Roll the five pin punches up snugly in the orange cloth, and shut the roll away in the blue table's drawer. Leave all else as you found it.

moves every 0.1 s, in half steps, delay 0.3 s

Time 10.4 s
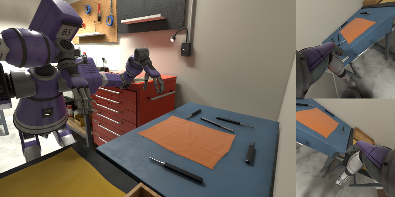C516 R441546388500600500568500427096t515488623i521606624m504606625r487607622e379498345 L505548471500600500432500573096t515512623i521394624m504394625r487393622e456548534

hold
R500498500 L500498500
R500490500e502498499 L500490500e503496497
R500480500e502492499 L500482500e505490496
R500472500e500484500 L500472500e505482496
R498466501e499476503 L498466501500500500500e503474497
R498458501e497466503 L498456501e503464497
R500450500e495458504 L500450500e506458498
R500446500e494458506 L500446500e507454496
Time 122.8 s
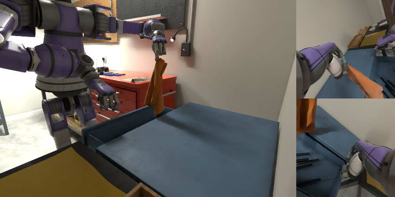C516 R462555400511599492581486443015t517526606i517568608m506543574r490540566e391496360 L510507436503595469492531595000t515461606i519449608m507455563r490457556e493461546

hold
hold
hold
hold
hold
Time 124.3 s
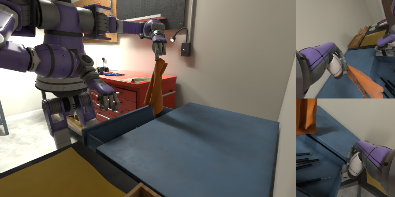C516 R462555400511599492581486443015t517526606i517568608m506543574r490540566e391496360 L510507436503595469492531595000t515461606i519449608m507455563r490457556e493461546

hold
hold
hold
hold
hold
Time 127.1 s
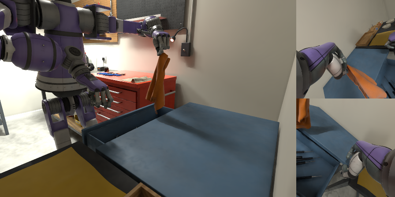C516 R457547388510599494585488449015t517526606i517568608m506543574r490540566e380488353 L514500434511594467471534589000t515460606i519449608m507455563r490457556e493460546

R459472388504486507500e406444502 L545492472498456498500
R461486386504486509500 L549498469500456498500
R465500397504490509500 L548506467500458500500
R473502412504492507500 L548504467500458500500
R480504435501494506500 L548504467500456500500
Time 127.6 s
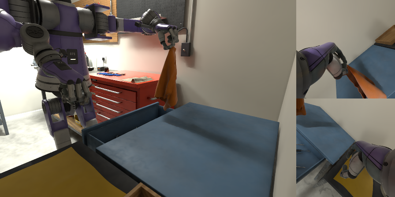C516 R446537362505600498591494460015t517526606i517568608m506543574r490540566e354469349 L525494429524593471440538571000t514460606i519449608m507455563r490457556e498458537

R487504460501496504500 L548504467502458500500i504517487
R494504481 L548506467502458500500
L546508467502460500500
L532522470502464500500e510502424
R500500500 L517532474502472502500
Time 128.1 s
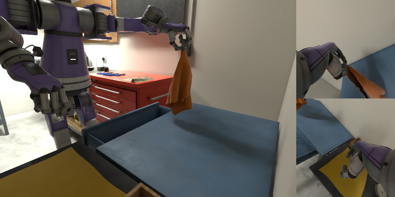C516 R440538344500600500594500465015t517526606i517568608m506543574r490540566e346465350 L538495421533593482418537544000t514460606i519449608m507455563r490457556e506459518

L502536479501482504500
L493534487501492504500
L492520493
hold
L500500500
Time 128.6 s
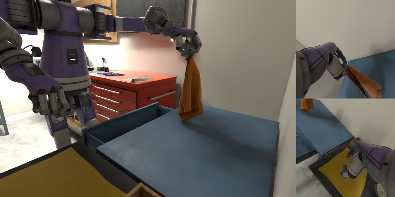C516 R440538344500600500594500465015t517526606i517568608m506543574r490540566e346465350 L543502414534594491409535523000t513460606i519450608m507455563r490457556e508461501

hold
hold
hold
hold
R498500500
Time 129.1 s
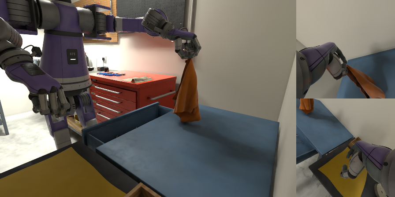C516 R440538344500600500594500465015t517526606i517568608m506543574r490540566e346465350 L543503414534594492409535523000t513460606i519450608m507455563r490457556e508462499

hold
hold
hold
hold
hold
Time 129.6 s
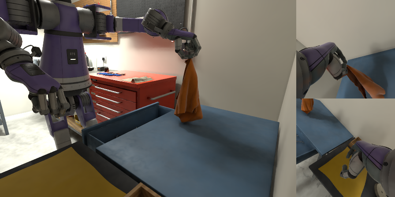C516 R440538344500600500594500465015t517526606i517568608m506543574r490540566e346465350 L543503414534594492409535523000t513460606i519450608m507455563r490457556e508462499

hold
hold
hold
hold
hold
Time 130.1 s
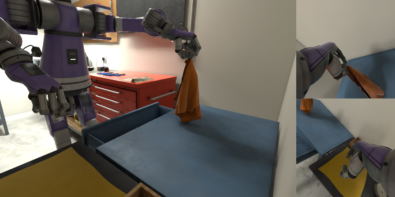C516 R440538344500600500594500465015t517526606i517568608m506543574r490540566e346465350 L543503414534594492409535523000t513460606i519450608m507455563r490457556e508462499

hold
hold
hold
hold
hold
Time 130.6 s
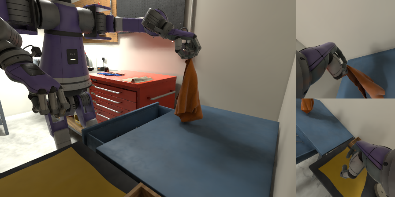C516 R440538344500600500594500465015t517526606i517568608m506543574r490540566e346465350 L543503414534594492409535523000t513460606i519450608m507455563r490457556e508462499

hold
hold
hold
hold
hold
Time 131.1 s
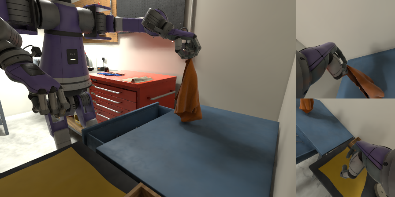C516 R440538344500600500594500465015t517526606i517568608m506543574r490540566e346465350 L543503414534594492409535523000t513460606i519450608m507455563r490457556e508462499

hold
hold
hold
hold
hold
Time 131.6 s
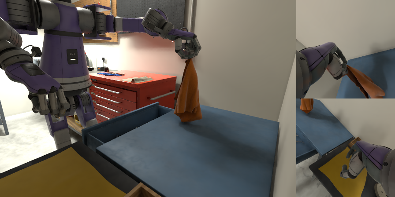C516 R440538344500600500594500465015t517526606i517568608m506543574r490540566e346465350 L543503414534594492409535523000t513460606i519450608m507455563r490457556e508462499

hold
hold
hold
hold
L487506486500500502500
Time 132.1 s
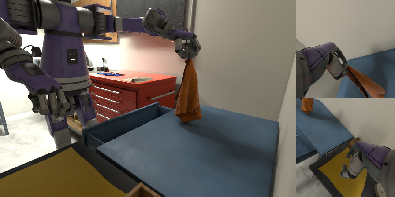C516 R440538344500600500594500465015t517526606i517568608m506543574r490540566e346465350 L543503414534594492409535523000t513460606i519450608m507455563r490457556e508462499

L473514471501498504500
L457524452501498506500
L444530440502498508500e493510432
L439536435502498508500e489512422
L436540432502500508500e485516419
L435550434502500508500
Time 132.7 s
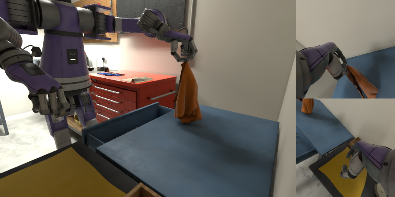C516 R440538344500600500594500465015t517526606i517568608m506543574r490540566e346465350 L536507407531595493408532522000t513460606i519450608m507455563r490457556e508464493

L435556438502500510500
L438566442502500510500
L441574445502500510500
L442580449502502510500e465538440
L440584452503502512500i504517487e461538443
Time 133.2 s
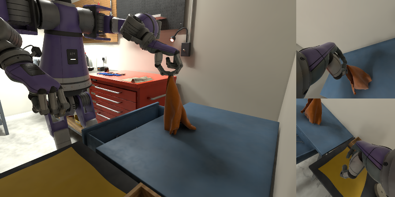C516 R440538344500600500594500465015t517526606i517568608m506543574r490540566e346465350 L520520390523597495405524522000t513460606i519450608m507455563r490457556e504469474

L443582453502502510500t507480487e456542446
L445584453502502510500e452546449
L454576459502502510500e456538456
L460570468502502510500e458534466
L467562472500502510500e462530474
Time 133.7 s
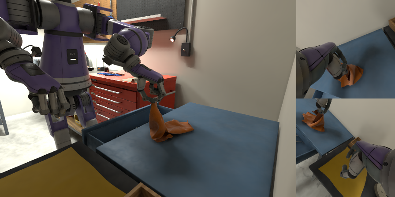C516 R440538344500600500594500465015t517526606i517568608m506543574r490540566e346465350 L504541377514599497404514524000t513460606i519450608m507455563r490457556e493480458

L472558475500504510500
L475560479502504510500
L477556480502504508500
R500500500 L482548483501502506500e462534486
L487534488501502506500
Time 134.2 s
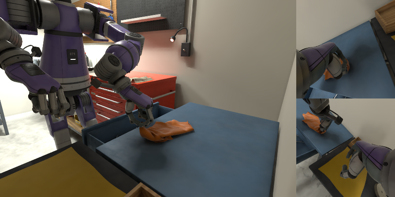C516 R440538344500600500594500465015t517526606i517568608m506543574r490540566e346465350 L495558370505600499404505526000t513460607i519450608m507455563r490457556e482489449

L493520495
hold
L500500500
hold
hold
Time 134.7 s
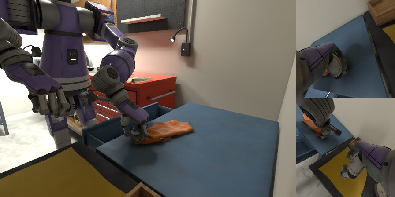C516 R440538344500600500594500465015t517526606i517568608m506543574r490540566e346465350 L491567366500600501404500528000t513460607i519450608m507455563r490457556e474495445

hold
hold
L500498500
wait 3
Lt506483488i503514488r500500501
Lt505494496i501502495m500502503r500501504
Lt504508499i498487499m499501506r500501505
Lt503514500i497483500m499502508r500503507
Lt502516502i497483502m500501507r500502507
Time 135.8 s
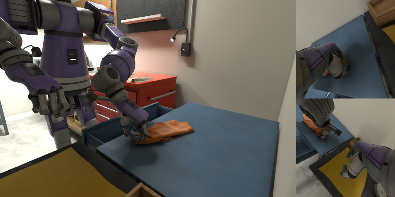C516 R440538344500600500594500465015t517526606i517568608m506543574r490540566e346465350 L491567366500600501404500528000t513460607i520450607m507455563r490457556e475495445

Lt500509501i499492501m500501504r500501505
Lt500502500m500499503
hold
L497494497
L492486490
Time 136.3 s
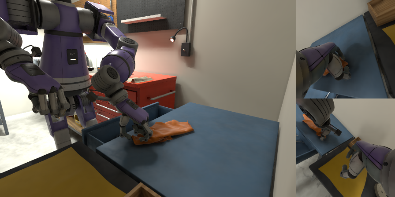C516 R440538344500600500594500465015t517526606i517568608m506543574r490540566e346465350 L491567366500600501404500528015t517475606i517431607m506458573r490460566e475495445

L489474486
L491468488
L496450493
L500428500
L516416519500504500500
L538424545500514500500e576464557
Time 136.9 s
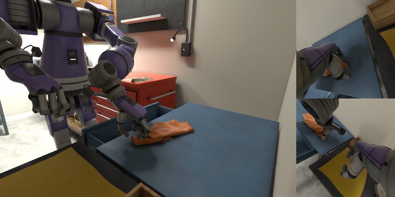C516 R440538344500600500594500465015t517526606i517568608m506543574r490540566e346465350 L489562364500600500404500528015t517474606i517431607m506457574r490460566e474493444

L563444572500522500500e590468587
L579468591500528502500e590474612
L583486599502530502500e578482622
L585490600502530502500e564480627
R510502506 L588492602500532502500e551478630
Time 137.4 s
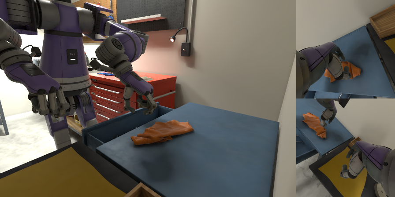C516 R440538344500600500594500465015t517526606i517568608m506543574r490540566e346465350 L496544372501600500407501536015t517474606i517431607m506457574r490460566e489485455

R526502515 L587496600500532502500e536476629
R550510530 L587506600500534500500e522480622
R573514544 L587516600500536500500e512482612
R594516555 L587524600500538500500e504482602
R605518561e613520494 L587532598500538502500e498484584
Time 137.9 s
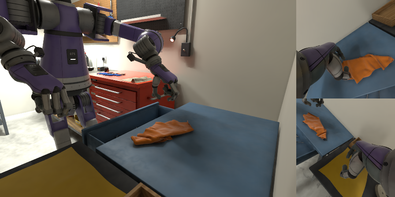C516 R442538345500600500594500465015t517526606i517568608m506543574r490540566e348466350 L518541397500600500420500560015t517474606i517431607m506457574r490460566e505480487

R608520565e621522502 L582532593500536502500e496488564
R611518566e620524515 L576528586500534500500e496492546
R606518563e613526523 L562524568500528500500e496496528
R594516557e599522530 L543518546500520500500
R573514546e578518528 L524510527500512500500
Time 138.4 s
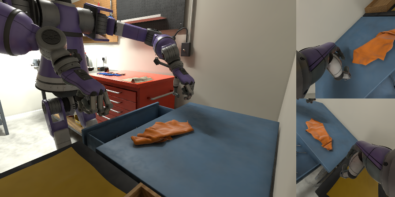C516 R465543359499600500594501465015t517526606i517568608m506543574r490540566e373470348 L539548422500600501444499583015t517474606i517431607m506457574r490460566e506476511

R554508531
R528508516
R512502508
hold
hold
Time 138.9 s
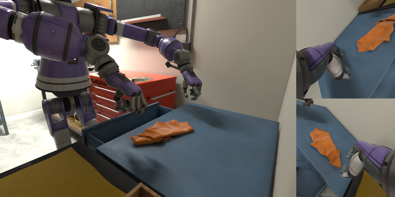C516 R487546372499600500594501465015t517526606i517568608m506543574r490540566e397476354 L550551434500600500457500590015t517474606i517431607m506457574r490460566e505476515

hold
R506504509500490500500
R514508519500480500500
R524514534500468500500
R532518544500460500500
